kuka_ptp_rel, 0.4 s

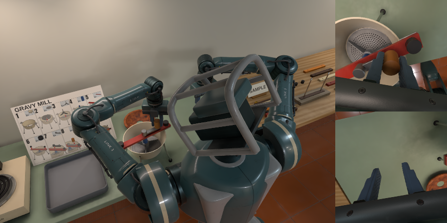R joints 121 40 -100 109 -65 93 64, 400 -147 260, 2 -1 -100, -6 100 -1, 40. L joints 111 25 -100 98 -71 86 -138, 436 64 198, 1 -1 -100, -49 -87 0, 27. Torso joints 401. Base. Camera -297 296 925, 71 -28 -65, -39 -92 -4

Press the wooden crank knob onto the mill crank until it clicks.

R: PTP_REL {A1 0.05, A2 0.08, A3 0.03, A4 0.05, A5 0.02, A6 0.06, A7 -0.01}
L: PTP_REL {A1 0.26, A2 0.08, A3 0.23, A4 -0.05, A5 0.26, A6 0.34, A7 -0.07}
L: GRIP(17.6)
